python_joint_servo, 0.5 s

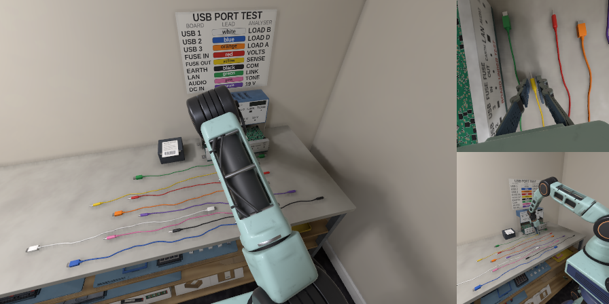R joints -13 58 -19 76 -3 46 89, 638 -73 874, 3 -31 -95, -99 -11 0, 20. Torso joints 411. Base. Camera 1 115 1555, 72 -18 -67, -24 -97 0
arm.servo_j([-0.221, 1.021, -0.327, 1.330, -0.057, 0.798, 1.552])
arm.gripper.move(0.020)
torso.move(0.411)
base.move(0.000, 0.000, 0.000)

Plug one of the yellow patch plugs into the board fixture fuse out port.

arm.servo_j([-0.234, 1.019, -0.328, 1.335, -0.056, 0.799, 1.562])
arm.gripper.move(0.000)
